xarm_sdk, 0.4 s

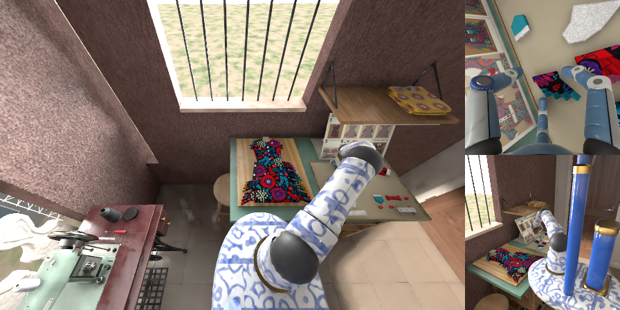R 548 -524 47, 22 -50 -84, -44 72 -54, 71, tips 0 -43 147, 38 21 147, -37 23 147. Base. Head 0 52. Camera 16 151 829, 62 0 -78, 0 -100 0
arm.set_servo_cartesian([548.1, -524.3, 46.8, -147.0, -3.6, -151.0])
arm.set_gripper_position(424)
arm.move_thumb(0.0, -43.5, 146.6)
arm.move_index(37.6, 21.4, 146.9)
arm.move_middle(-37.2, 22.6, 146.7)
base.move(0.0, 0.0, 0.0)
head.move(0.1, 51.6)

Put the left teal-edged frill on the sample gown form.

arm.set_servo_cartesian([556.1, -531.4, 56.4, -148.0, -1.5, -151.0])
arm.set_gripper_position(427)
arm.move_thumb(0.0, -43.7, 146.6)
arm.move_index(37.6, 21.7, 146.9)
arm.move_middle(-37.4, 23.0, 146.7)
head.move(0.2, 51.6)
